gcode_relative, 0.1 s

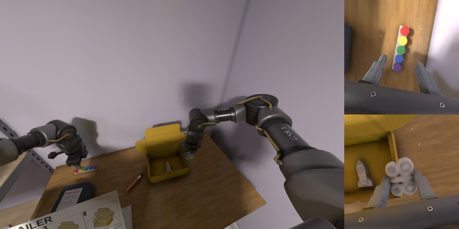R 539 -232 958, 19 0 -98, 8 -100 2, 46. L 655 382 934, 17 19 -97, 98 -5 17, 56. Base. Camera 140 -23 1546, 79 -22 -57, -26 -97 0

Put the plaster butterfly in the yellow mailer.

T1 G91 G1 X-0.6 Y19.8 Z-3.6 A0.6 B0.0 C-1.7 S41.2
